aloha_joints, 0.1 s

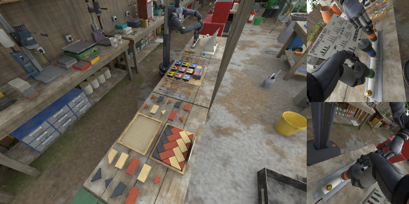R joints 64 41 -67 100 105 -83 -67, 439 -113 163, 0 -1 -100, -52 86 -1, 47, tips 14 16 124, 24 78 125, 6 78 125, -10 40 61, -21 40 55. L joints 65 54 -76 125 64 -58 17, 440 107 162, 0 1 -100, -58 81 1, 47, tips 15 -14 125, 24 -76 125, 6 -76 125, -10 -41 61, -21 -40 56. Torso joints 732. Base. Camera 864 -2420 959, -34 60 -72, 89 45 -5
[1.137, 0.945, -1.331, 2.184, 1.117, -1.006, 0.303, 0.49, 0.015, -0.014, 0.125, 0.024, -0.076, 0.125, 0.006, -0.076, 0.125, -0.010, -0.041, 0.061, -0.021, -0.040, 0.056, 1.115, 0.718, -1.177, 1.740, 1.838, -1.457, -1.174, 0.49, 0.014, 0.016, 0.124, 0.024, 0.078, 0.125, 0.006, 0.078, 0.125, -0.010, 0.040, 0.061, -0.021, 0.040, 0.055, 0.732, 0.000, 0.000, 0.000]

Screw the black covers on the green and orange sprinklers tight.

[1.173, 0.932, -1.341, 2.048, 1.493, -0.968, -0.289, 0.34, 0.015, -0.032, 0.122, 0.023, -0.067, 0.124, 0.006, -0.067, 0.122, -0.010, -0.041, 0.059, -0.021, -0.040, 0.054, 1.064, 0.824, -1.151, 1.881, 1.720, -1.248, -0.830, 0.34, 0.017, 0.033, 0.121, 0.023, 0.069, 0.124, 0.006, 0.069, 0.123, -0.010, 0.040, 0.059, -0.021, 0.040, 0.053, 0.732, 0.000, 0.000, 0.000]
